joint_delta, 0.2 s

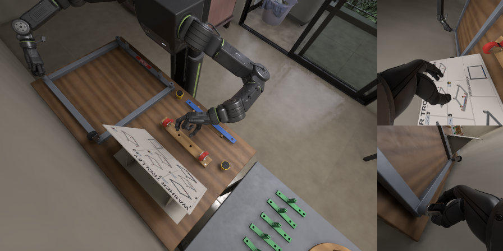R joints 70 57 -81 61 127 -55 -111, 608 -369 878, 45 -2 -89, 5 100 0, 22, tips 12 21 104, 20 56 105, 6 55 106, -8 36 47, -18 35 43. L joints 129 129 -114 121 117 -60 -86, 361 428 1022, 65 0 -76, -36 88 -31, 43, tips 13 -12 104, 20 -67 105, 5 -67 105, -8 -34 55, -18 -33 51. Torso joints 707. Base. Camera 609 610 1671, -38 -26 -89, -69 72 8

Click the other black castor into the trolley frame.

R486487503478505501483485t502518495i499492498m499491497r500500500l500500500 L500496497499498503503501t500500500i500500500m500500500r500500500l500500500 B500500500
